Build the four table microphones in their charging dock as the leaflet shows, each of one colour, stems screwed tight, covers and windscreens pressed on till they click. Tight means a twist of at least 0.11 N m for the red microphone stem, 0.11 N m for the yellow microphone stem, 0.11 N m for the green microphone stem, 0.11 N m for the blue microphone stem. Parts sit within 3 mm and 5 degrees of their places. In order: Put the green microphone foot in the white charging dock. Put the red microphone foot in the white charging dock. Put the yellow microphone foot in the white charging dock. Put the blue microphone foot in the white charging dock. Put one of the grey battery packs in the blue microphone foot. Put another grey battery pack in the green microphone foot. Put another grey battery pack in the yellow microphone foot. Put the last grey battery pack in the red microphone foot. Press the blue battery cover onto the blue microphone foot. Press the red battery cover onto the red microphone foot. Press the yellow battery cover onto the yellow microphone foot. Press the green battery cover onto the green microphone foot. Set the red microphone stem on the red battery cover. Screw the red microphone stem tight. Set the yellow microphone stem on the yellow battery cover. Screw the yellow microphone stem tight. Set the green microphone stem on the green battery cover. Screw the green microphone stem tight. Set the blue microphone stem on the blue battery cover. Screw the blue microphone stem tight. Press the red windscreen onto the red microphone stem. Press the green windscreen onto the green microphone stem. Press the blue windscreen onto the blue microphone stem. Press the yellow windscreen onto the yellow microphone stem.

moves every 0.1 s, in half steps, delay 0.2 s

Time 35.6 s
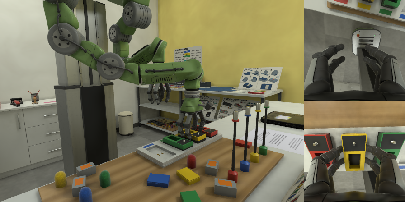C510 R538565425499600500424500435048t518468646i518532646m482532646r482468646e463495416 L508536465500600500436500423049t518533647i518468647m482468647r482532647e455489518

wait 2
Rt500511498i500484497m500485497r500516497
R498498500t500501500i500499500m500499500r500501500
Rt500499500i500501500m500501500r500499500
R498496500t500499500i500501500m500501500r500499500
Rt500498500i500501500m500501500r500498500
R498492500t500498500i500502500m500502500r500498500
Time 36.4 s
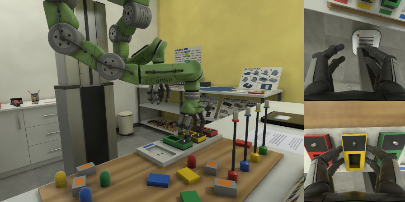C510 R539566425499600500424500436052t518466646i518534647m482534647r482466646e463495416 L508536465500600500436500423049t518533647i518468647m482468647r482532647e455489518

R498478500t500491500i500509500m500509500r500491500
R496466496t500490500i500511500m500511500r500490500
R487464481i500508500m500509500
R479470464500504500500m500504500
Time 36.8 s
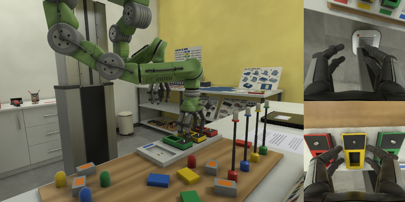C510 R539562425500600500424500436066t518459647i518541647m482541647r482459647e462494416 L508536465500600500436500423049t518533647i518468647m482468647r482532647e455489518

R466482441500506500500
R456494424500508500500
R445500410500510502500
R441500399500512502500
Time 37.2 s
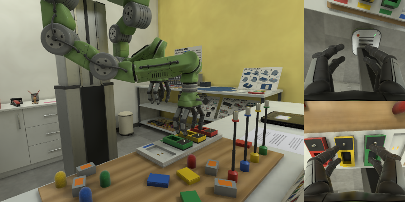C510 R531558412500600501421501439073t518455646i518544647m482545647r482455646e455496412 L508536465500600500436500423049t518533647i518468647m482468647r482532647e455489518

R440500395498512502500
R440500395498512500500
R440500397498510500500
R440500395500510502500
